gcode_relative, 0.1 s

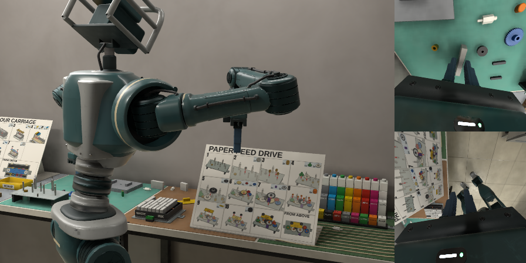R 377 -129 1115, -2 0 -100, -56 -83 1, 19. L 180 750 840, -1 0 -100, -95 -31 1, 20. Base. Camera -477 -1322 1408, 51 85 -17, 86 -51 1

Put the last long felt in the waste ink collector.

G4 P0
